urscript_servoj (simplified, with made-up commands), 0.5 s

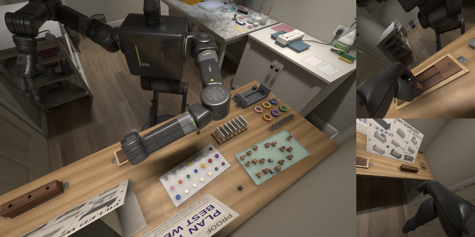R joints 56 114 -33 131 98 -64 29, 318 -400 241, 0 0 -100, 100 0 0, 96, tips 15 -12 123, 21 106 124, 4 106 125, -13 107 122, -28 104 102. L joints 92 15 -102 71 132 -78 -92, 434 -3 39, -3 0 -100, 77 64 -2, 4, tips 15 -32 125, 16 -59 126, 7 -45 63, -10 -43 56, -22 -42 51. Torso joints 277. Base. Camera 721 218 694, -58 -9 -81, -15 99 0
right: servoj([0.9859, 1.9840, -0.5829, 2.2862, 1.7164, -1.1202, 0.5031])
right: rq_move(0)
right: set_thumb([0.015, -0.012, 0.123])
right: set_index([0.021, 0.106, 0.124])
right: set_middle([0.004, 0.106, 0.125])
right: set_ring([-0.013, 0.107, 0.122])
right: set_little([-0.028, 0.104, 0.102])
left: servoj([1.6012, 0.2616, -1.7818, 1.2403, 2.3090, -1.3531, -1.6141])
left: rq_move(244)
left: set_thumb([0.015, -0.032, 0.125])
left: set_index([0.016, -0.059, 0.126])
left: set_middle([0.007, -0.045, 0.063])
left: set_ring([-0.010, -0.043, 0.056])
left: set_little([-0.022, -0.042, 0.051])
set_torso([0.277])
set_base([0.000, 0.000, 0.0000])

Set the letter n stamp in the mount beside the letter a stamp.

left: rq_move(225)
left: set_thumb([0.015, -0.027, 0.125])
left: set_index([0.015, -0.065, 0.126])
left: set_middle([0.007, -0.045, 0.065])
left: set_ring([-0.010, -0.042, 0.058])
left: set_little([-0.021, -0.041, 0.051])
set_base([0.000, 0.000, -0.0003])
